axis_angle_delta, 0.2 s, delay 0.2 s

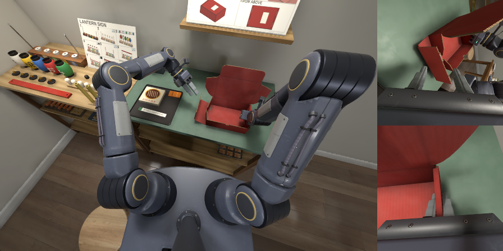R 501 -295 24, 58 -11 -81, -20 -98 0, 9. L 560 23 127, -34 -65 -68, -52 -47 71, 56. Base. Head 5 60. Camera 39 6 672, 50 4 -87, 9 -100 0

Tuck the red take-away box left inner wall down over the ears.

right position: 0.1 0.1 -0.4; rotation: -0.14 -0.95 -0.28 2.0; gripper: 0.7
left position: -0.2 0.3 -5.5; rotation: -0.33 0.43 0.84 28.5
base: 0.0 0.0 0.0
